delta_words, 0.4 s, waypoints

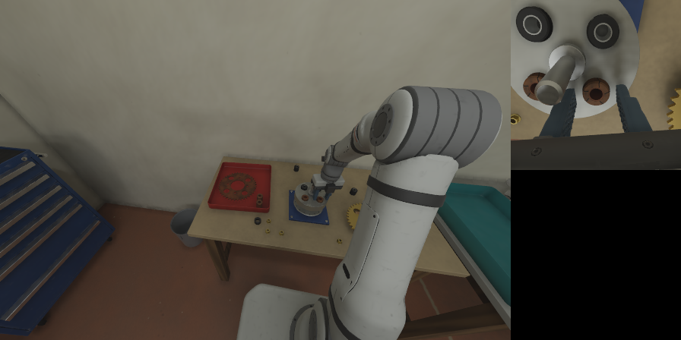R 284 581 469, 0 100 0, 100 0 4, 43. Base. Head 10 42. Camera 703, 0 67 74, 100 0 0

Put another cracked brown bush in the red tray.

R down 12 tipaway 0 B500500500 E499500
